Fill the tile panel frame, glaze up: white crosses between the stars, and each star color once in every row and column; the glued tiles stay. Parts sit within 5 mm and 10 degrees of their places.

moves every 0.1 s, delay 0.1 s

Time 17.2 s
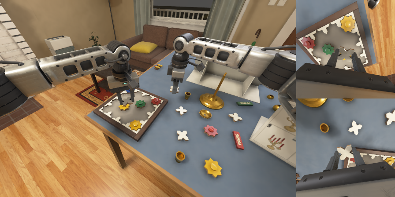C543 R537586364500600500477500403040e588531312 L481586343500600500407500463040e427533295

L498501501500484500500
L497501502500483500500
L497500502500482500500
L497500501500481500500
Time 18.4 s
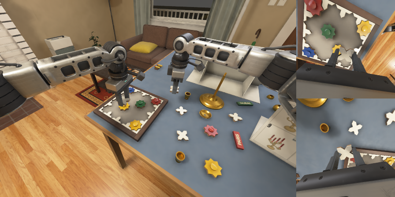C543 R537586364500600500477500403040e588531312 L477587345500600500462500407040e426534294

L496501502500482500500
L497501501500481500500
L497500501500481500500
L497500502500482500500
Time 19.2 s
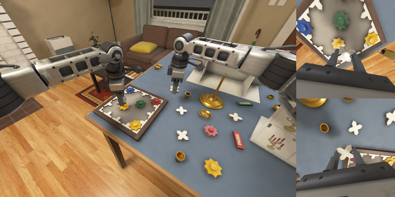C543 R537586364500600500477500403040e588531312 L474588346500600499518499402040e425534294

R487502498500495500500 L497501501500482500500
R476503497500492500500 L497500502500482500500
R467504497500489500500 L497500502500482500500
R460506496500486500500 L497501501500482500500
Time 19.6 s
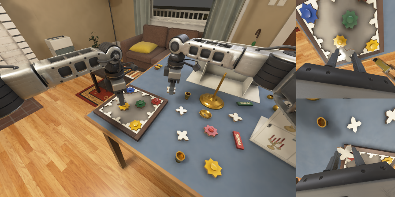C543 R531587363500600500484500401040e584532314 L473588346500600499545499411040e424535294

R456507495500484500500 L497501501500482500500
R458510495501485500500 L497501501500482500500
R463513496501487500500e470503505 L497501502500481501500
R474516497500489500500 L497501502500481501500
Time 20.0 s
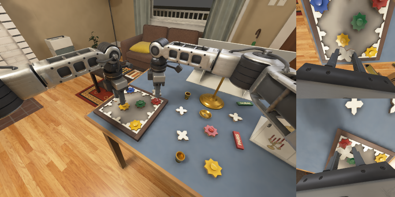C543 R513590361500600500506500400040e570534317 L472588347500600499568499426040e424535293

R485517498500491501500 L497501501500482500500
R493515499500495501500 L497501501500482500500
R498511500500498500500 L498501501500483500500
R500506500 L499501501500490500500
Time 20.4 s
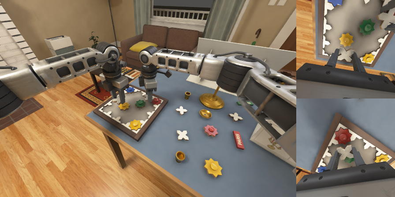C543 R505596360500600500519500402040e563536318 L470588348500600499586500449040e423535293

hold
hold
L499500500500492500500
L498501501500484500500
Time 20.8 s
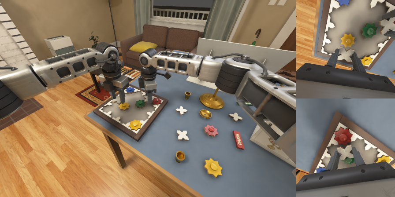C543 R505598360500600500520500402040e563537318 L470589348500600499590500457040e423535293

L497501501500482500500
L497501502500482500500
L497501502500482500500
L497501501500481500500
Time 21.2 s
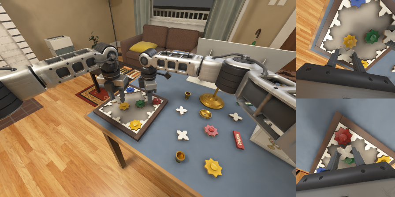C543 R505598360500600500520500402040e563537318 L469589348500600499598500481040e423536293

L497501501500481500500
L497502502500482500500
L497502502500482500500
L498501501500482500500
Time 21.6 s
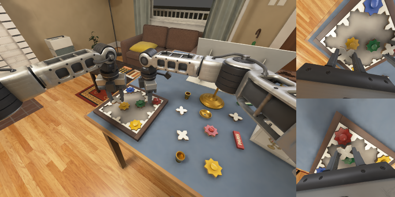C543 R505598360500600500520500402040e563537318 L468590349501600499599499510040e423536293

L498501501500482500500
L497501501500482500500
L497502501500482500500
L498502501500482500500
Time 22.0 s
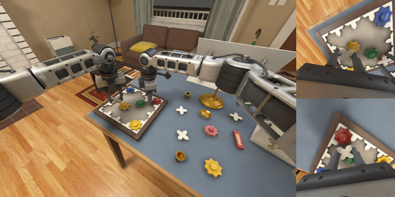C543 R505598360500600500520500402040e563537318 L466590350501600500593500537040e422537293

L498502501500482500500
L497502501500482500500
L497502502500481500500
L498502502500481500500
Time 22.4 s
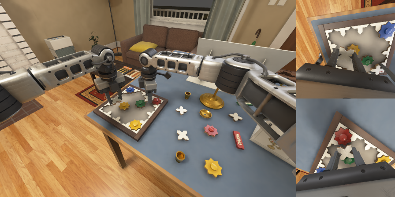C543 R505598360500600500520500402040e563537318 L465591350501600500579499562040e422538292

L498502501500482501500
L498502501500482501500
L498502501500482500500
L498502501500482500500
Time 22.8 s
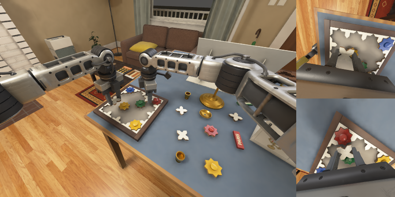C543 R505598360500600500520500402040e563537318 L464592351500600500558500582040e422538292

L498503501500482500500
L498503501500482500500
L499503500500482500500
L499503500500482500500
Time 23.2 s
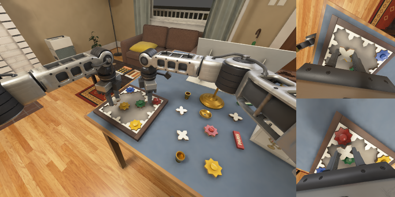C543 R505598360500600500520500402040e563537318 L463593351500600500533500594040e422539292

L499503500500482500500
L499503501500482500500
L500503500500482500500
L500503500500483500500
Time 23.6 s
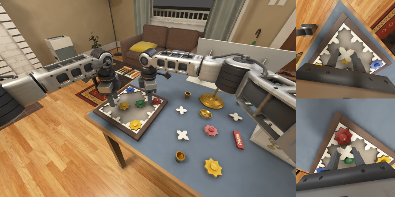C543 R505598360500600500520500402040e563537318 L463595351500600500505500600040e422540292

L500503500500486500500
L500503500500489500500
L500505500500493500500
L500506500500496500500
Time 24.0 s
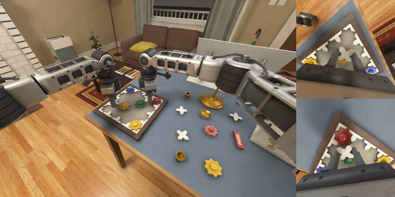C543 R505598360500600500520500402040e563537318 L463596351500600500483500599040e422541292

L500504500
hold
hold
R500503499 L500503499500499500500
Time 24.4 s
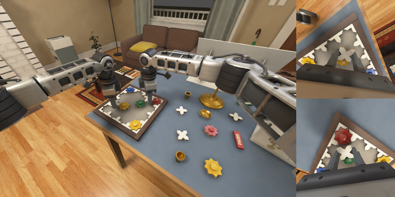C543 R505598360500600500520500402040e563537318 L463598351500600500480500598040e422542292

R500506499 L499507499
R500509499 L498509500
R500510499 L499509500
R500509499 L500509500
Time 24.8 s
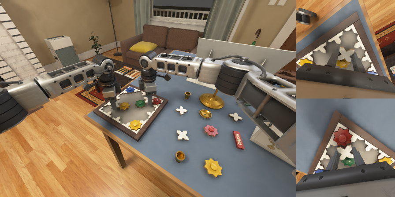C543 R505601360500600500520500402040e563538318 L463601351500600500479500598040e422543292

R500508500 L500508500
R500507500 L500507500
R500507500 L500507500
R500506500 L500506500
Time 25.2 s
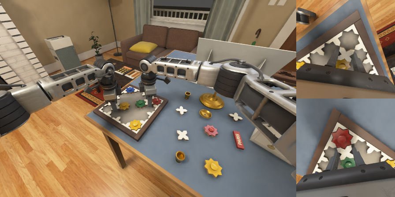C543 R505604360500600500520500402040e563540317 L463604351500600500479500598040e422545291

R500505500 L500504500
hold
hold
R500502501500500500510 L500502500500500500510
hold
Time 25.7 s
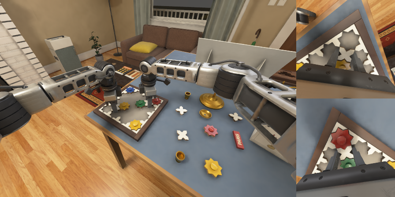C543 R505606360500600500520500402040e563541317 L462605351500600500479500598040e422546291

hold
hold
R500497500 L500499499
R500489500 L500494499
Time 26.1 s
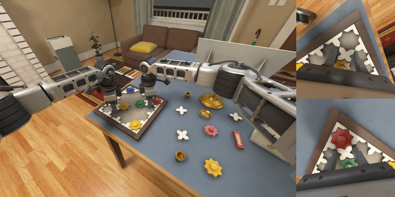C543 R505606360500600500520500402050e562541317 L462605351500600500479500598050e423546291

R505477500500498500500 L500485500
R512467497500494500500 L500477500
R524469494500490500505e530482497 L500475500
R539479489500488500500e543487493 L500476501
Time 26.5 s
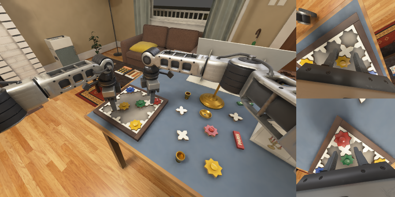C543 R508595359500600500526500404050e566537317 L463598351500600500479500598050e422543291

R550490487500487500500e549493489 L500481500
R553496486499486500500e550496484 L501488500
R551501486499486500500 L500493500
R549505487500487500500
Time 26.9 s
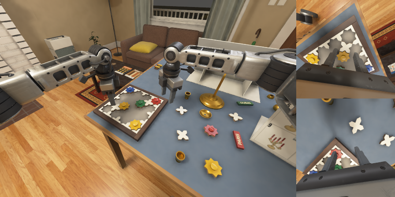C543 R530590353500600500545500411055e587533313 L463591351500600500479500598050e421539292

R542510489500489500500
R530516492499491499500
R517519495499493499500
R507516498
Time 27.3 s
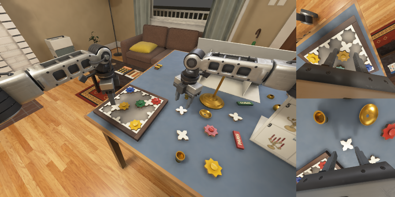C543 R546596349500600500559500419055e602535304 L463591351500600500479500598050e421539292

R501510500500499500500
R500505500
hold
R500500500
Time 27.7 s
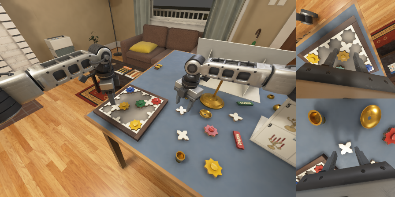C543 R547600349500600500561500421055e603536303 L463591351500600500479500598050e421539292

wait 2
R500503500
R500508500
R500513499
R500515499
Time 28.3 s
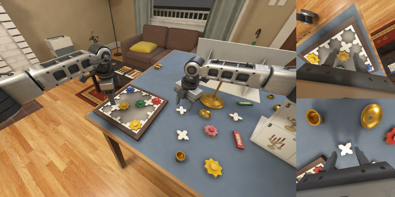C543 R547602348500600500560500420055e603537303 L463591351500600500479500598050e421539292

R500513500
R500510500
R500506500
R500503500
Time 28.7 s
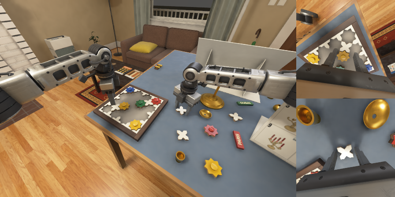C543 R547607348500600500561500420055e602539303 L463591351500600500479500598050e421539292

hold
hold
R500500500500500500460
R500500500500500500460
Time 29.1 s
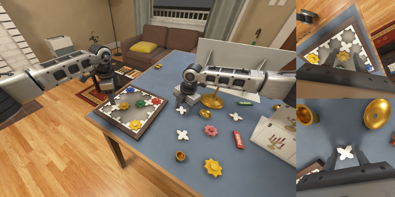C543 R547608348500600500561500420055e602540303 L463591351500600500479500598050e421539292

R500500500500500500460
R500500500500500500490
R500500500500500500490
R500500500500500500490
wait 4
R500493500500501500500 L497500495
R500486500500502500500 L494499489
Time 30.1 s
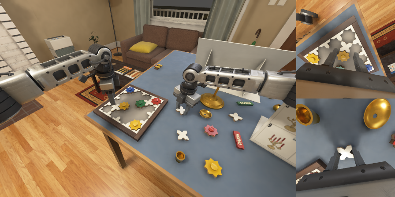C543 R547608348500600500560500420040e602540303 L463591351500600500479500598050e421539292

R499483500500507500500e502489500 L489499482
R498483500500512500500e500490501 L485500476
R496482500500516500500 L483500473500501500500
R494483499500518500500 L484499472
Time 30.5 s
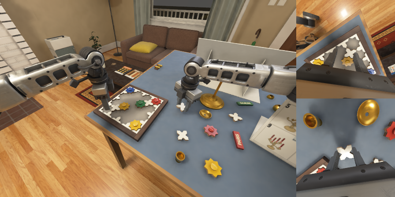C543 R546601348500600500549500413040e603537303 L457591342500600501479499598050e412540288

R491484500500518500500 L486499475
R488485500500518500500 L488500480
R486487500499518500500 L492500487
R484490500500518500500 L495500491
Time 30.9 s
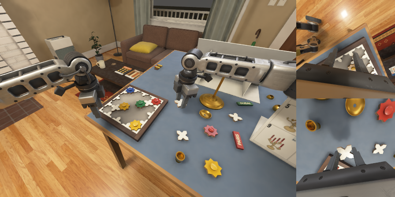C543 R542594348500600500523500403040e601535305 L451591332500600501480499598050e402540280

R483493500500518500500
R481494500500517500500
R481496500500518500500 L500500500
R481498499500518500500
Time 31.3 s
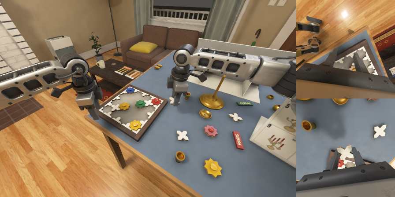C543 R534590348500600500496500400040e595534308 L450591331500600501480500598050e400540279

R480500499500518500500e486499507 L500500500500501500500
R480500500500518501500e486497507
R481500500500518501500
R481500500500518500500
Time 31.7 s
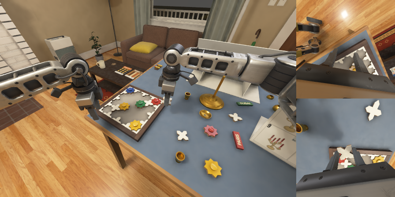C543 R525590348500600500468500405040e589534312 L450591331500600500481500598050e400540279

R480500500500518500500
R480500500500518500500
R481500500500518500500
R481500500500518500500
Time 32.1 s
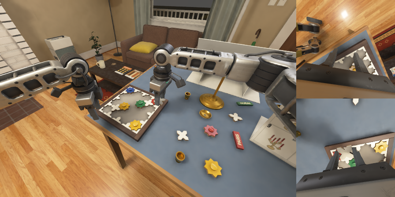C543 R517590348500600500443500418040e582534314 L450591331500600500481500598050e400540279

R481500500500518500500
R481500499500518500500
R481501499501518500500
R480502500501518501500
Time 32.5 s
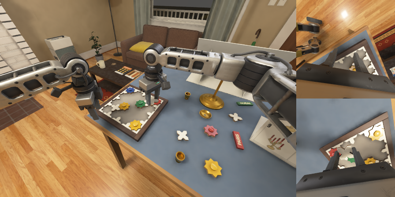C543 R508590348500600500423500437040e574535316 L450591331500600500481500598050e400540279

R480503500500518501500
R481505500500518500500e483500502
R483507500500517500500e483501502
R486508500500516500500e486503501
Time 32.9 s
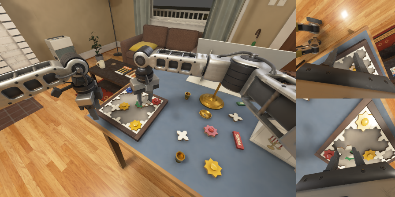C543 R500592348500600500408500460040e567536318 L450591331500600500481500598050e400540279

R491510500500513500500
R496510500500510500500
R499510500500507501500
R500509500
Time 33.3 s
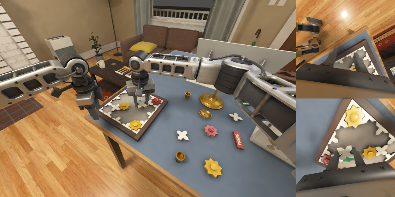C543 R496596348500600500402500478040e562538318 L450591331500600500481500598050e400540279

R500506500500501500500
R500502500
hold
hold
R501503499
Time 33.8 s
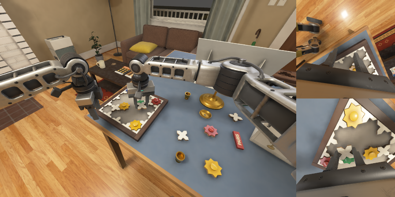C543 R496598348500600500402500480040e562539318 L450591331500600500481500598050e400540279

R501506497
R500508497
R500509499
R500509500
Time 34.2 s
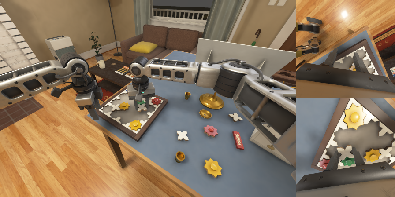C543 R496601347500600500402500480040e563540317 L450591331500600500481500598050e400540279

R500508500
R500506500
R500506500
R500506500
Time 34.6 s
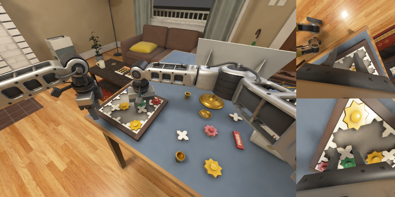C543 R497604347500600500402500480040e562542317 L450591331500600500481500598050e400540279

R500505500
hold
hold
R500501500500501500510
hold
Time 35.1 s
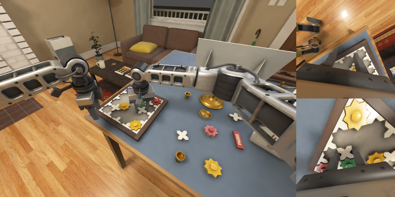C543 R497606347500600500402500480040e562543317 L450591331500600501481500598050e400540279

hold
hold
R500496500
R500488500
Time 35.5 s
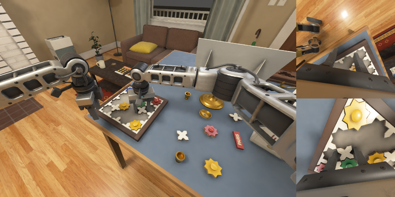C543 R497606347500600500402500481050e562543317 L450591331500600500481500598050e400540279

R504478500
R511469499e512482502
R524469498500499500505
R540479497
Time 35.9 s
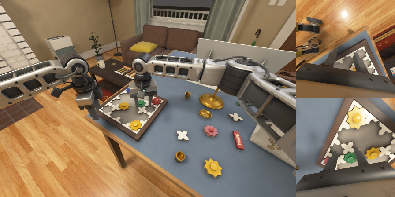C543 R500595346500600500402500480052e565539317 L450591331500600500481500598050e400540279

R550489496
R553496495
R553500495
R554500496e544495480
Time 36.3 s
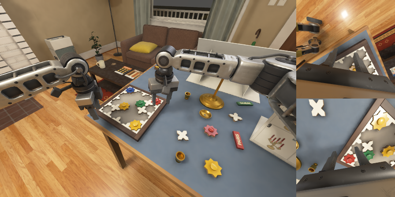C543 R522591345499600500402500480055e584536313 L450591331500600500481500598050e400540279

R554500496
R554500496500499499500
R553500496
R553500496
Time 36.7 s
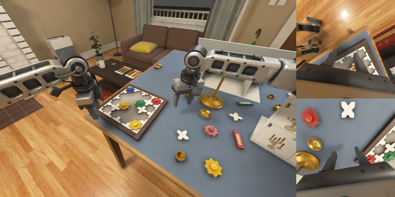C543 R546590343500600501402500479055e603534303 L450590331500600500481500598050e400540279

R553501495
R554501495 L500500500
R554500496
R553500496e521493470
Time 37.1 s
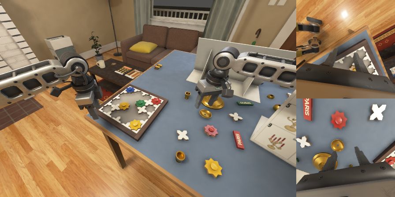C543 R570590341500600500402500479055e617533289 L450590331500600500481500598050e400540279

R553500496500499500500
R554500496
R553502496
R550504496
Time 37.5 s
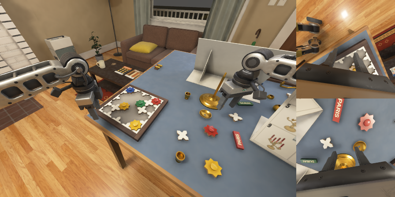C543 R593591339499600500403500478055e626532276 L450590331500600500481500598050e400540279

R541509497
R529516498
R517519499
R507516500500499499500
